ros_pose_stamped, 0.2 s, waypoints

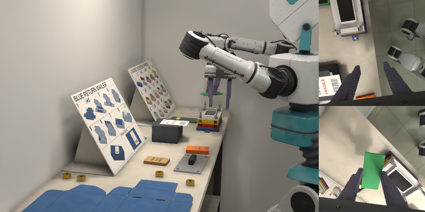R 586 -45 144, 7 18 -98, -94 33 0, 47. L 350 170 148, 0 0 -100, -82 -58 0, 59. Base. Camera -861 1591 561, 73 -65 -22, -66 -75 1
right_pose: {position: {x: 0.5858, y: -0.0451, z: 0.1439}, orientation: {x: -0.575, y: 0.812, z: 0.056, w: 0.080}}
right_gripper: {position: 0.0472}
left_pose: {position: {x: 0.3496, y: 0.1696, z: 0.1482}, orientation: {x: -0.888, y: 0.459, z: 0.000, w: 0.002}}
left_gripper: {position: 0.0594}
base: {forward: 0.0000, left: 0.0000, turn_left: 0.000}

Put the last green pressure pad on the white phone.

right_pose: {position: {x: 0.5570, y: -0.0115, z: 0.1477}, orientation: {x: -0.704, y: 0.703, z: 0.073, w: 0.071}}
right_gripper: {position: 0.0424}
left_pose: {position: {x: 0.3496, y: 0.1696, z: 0.1482}, orientation: {x: -0.888, y: 0.459, z: 0.000, w: 0.001}}
base: {forward: 0.0000, left: 0.0001, turn_left: 0.000}
